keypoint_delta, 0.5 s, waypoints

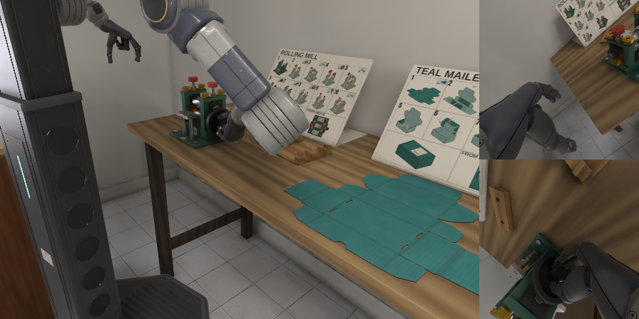R -56 334 1036, -62 4 78, 16 98 8, 19, tips 15 31 123, 24 64 125, 6 64 125, -10 43 56, -22 42 51. L -426 169 1282, 0 100 0, -83 0 -56, 84, tips 15 3 124, 24 -96 126, 7 -96 125, -10 -40 66, -22 -40 59. Base. Camera 411, 0 41 91, 100 0 0

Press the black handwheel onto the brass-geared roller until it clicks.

R503500496503515501498486499t503526490i497486495m499485494r500499500l500500500 L500500500503500502496500497t500501500i500500500m500500500r500500500l501500499 B500500499
